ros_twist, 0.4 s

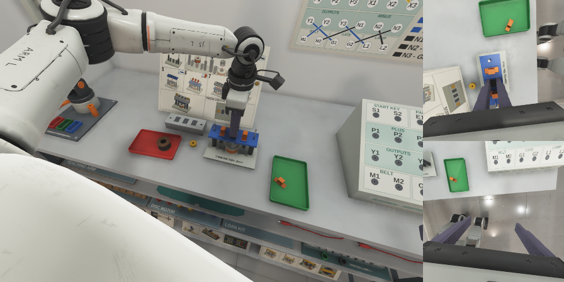R 350 -267 254, 0 0 -100, 0 -100 0, 128. L 529 174 112, 0 0 -100, -97 -23 0, 17. Base. Head 29 49. Camera 138 38 532, 57 32 -76, 49 -87 0

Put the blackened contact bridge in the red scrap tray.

right_twist: {linear: {x: 0.000, y: 0.000, z: 0.000}, angular: {x: 0.00, y: 0.00, z: 0.00}}
right_gripper: {position: 0.128}
left_twist: {linear: {x: -0.005, y: 0.003, z: 0.050}, angular: {x: 0.00, y: 0.00, z: 0.00}}
left_gripper: {position: 0.000}
cmd_vel: {linear: {x: 0.000, y: 0.000}, angular: {z: 0.000}}
head: {pan: 0.00, tilt: 0.00}
